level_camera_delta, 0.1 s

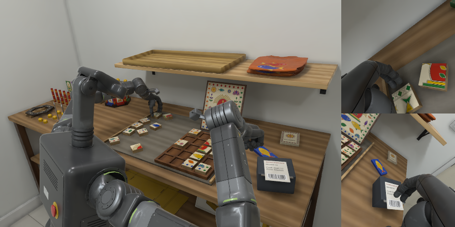R 180 440 666, 12 99 13, 65 -17 74, 54, tips 15 12 124, 24 81 126, 6 82 125, -10 40 66, -22 39 59. L -139 608 1423, 0 100 0, -52 0 -86, 55, tips 15 -12 124, 23 -81 125, 7 -81 126, -10 -40 66, -22 -39 59. Base. Camera 1450, -3 40 92, 100 9 0

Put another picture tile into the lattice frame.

R500500500500500500499t500500500i500500500m500500500r500500500l501499500 L499510499500499500494t500496500i500504500m500505500r500500500l500500500 B500500500
